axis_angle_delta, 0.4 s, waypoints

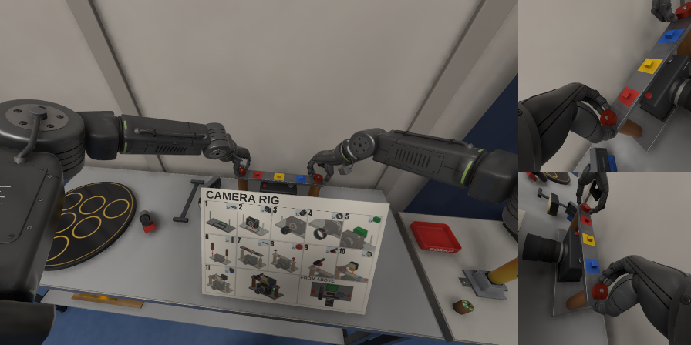R 626 -128 950, -1 -1 -100, 64 77 -1, 32, tips 12 17 104, 20 61 105, 5 61 105, -8 34 50, -18 33 46. L 627 121 950, -1 0 -100, -95 32 1, 28, tips 12 -20 104, 19 -61 105, 4 -61 105, -8 -34 50, -18 -33 45. Base. Camera 136 9 1428, 71 8 -70, 11 -99 0

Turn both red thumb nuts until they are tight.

right position: 0.0 0.0 0.0; rotation: 0.03 -0.01 1.00 31.5; gripper: 0.8; thumb: 0.1 0.7 -0.1; index: -0.1 -0.6 -0.1; middle: 0.0 -0.7 -0.1; ring: 0.0 0.0 0.6; little: 0.0 0.0 0.4
left position: 0.1 -0.2 0.1; rotation: 0.01 -0.02 1.00 31.0; gripper: 2.4; thumb: 0.0 -0.1 0.0; index: 0.1 0.3 -0.1; middle: 0.1 0.2 0.0; ring: 0.0 0.0 0.5; little: 0.1 0.1 0.5
base: 0.0 0.0 0.0
